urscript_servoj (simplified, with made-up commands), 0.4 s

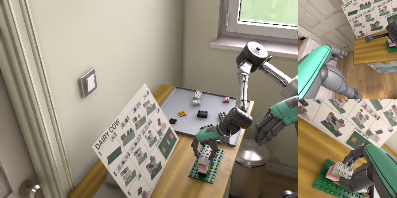R joints -40 143 65 120 77 -85 109, 506 -111 88, 2 1 -100, 88 -48 1, 27, tips 15 24 124, 24 65 126, 7 66 125, -10 43 55, -22 42 51. L joints 148 43 -70 116 106 -110 76, 349 95 346, 0 0 -100, -100 0 0, 96, tips 15 12 123, 21 -106 124, 4 -106 125, -13 -107 122, -28 -104 102. Torso joints 160. Base. Camera 691 751 909, 1 -84 -54, -100 2 -5
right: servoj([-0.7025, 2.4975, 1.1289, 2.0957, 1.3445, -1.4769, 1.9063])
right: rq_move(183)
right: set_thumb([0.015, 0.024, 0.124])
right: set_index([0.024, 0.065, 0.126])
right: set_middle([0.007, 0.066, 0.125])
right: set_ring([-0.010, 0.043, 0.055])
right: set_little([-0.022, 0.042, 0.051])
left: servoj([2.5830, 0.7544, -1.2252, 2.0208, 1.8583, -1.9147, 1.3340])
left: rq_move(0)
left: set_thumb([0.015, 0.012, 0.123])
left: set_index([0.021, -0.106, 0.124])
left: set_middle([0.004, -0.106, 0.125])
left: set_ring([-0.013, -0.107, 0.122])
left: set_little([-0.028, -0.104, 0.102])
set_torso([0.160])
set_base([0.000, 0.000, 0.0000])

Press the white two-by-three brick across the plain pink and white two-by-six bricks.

right: servoj([-0.7100, 2.5012, 1.1210, 2.0992, 1.3343, -1.4704, 1.9171])
right: rq_move(223)
right: set_thumb([0.018, 0.040, 0.121])
right: set_index([0.023, 0.055, 0.123])
right: set_middle([0.006, 0.060, 0.123])
right: set_little([-0.021, 0.041, 0.051])
set_base([0.000, 0.000, -0.0001])
